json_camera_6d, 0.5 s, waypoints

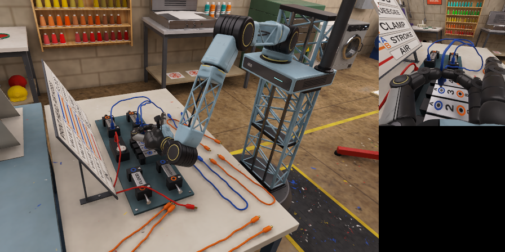R -195 9 1108, -61 -32 72, 79 -26 55, 0, tips 0 -13 158, 30 107 171, 0 8 160, -30 94 177. Base. Camera 746, 8 -84 -54
{"arm": {"position": [-0.195, 0.009, 1.108], "rotation": [-0.013, -0.910, -0.415, 0.790, -0.264, 0.554], "gripper": 0.000, "thumb": [0.000, -0.013, 0.158], "index": [0.030, 0.107, 0.171], "middle": [0.000, 0.008, 0.160], "ring": [-0.030, 0.094, 0.177]}, "base": [0.000, 0.000, 0.000]}

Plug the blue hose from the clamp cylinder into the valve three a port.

{"arm": {"position": [-0.199, 0.017, 1.120], "rotation": [-0.015, -0.911, -0.412, 0.786, -0.266, 0.558], "gripper": 0.000, "thumb": [0.000, -0.008, 0.155], "index": [0.030, 0.108, 0.171], "middle": [0.000, -0.001, 0.155], "ring": [-0.030, 0.094, 0.177]}, "base": [0.000, 0.000, 0.000]}
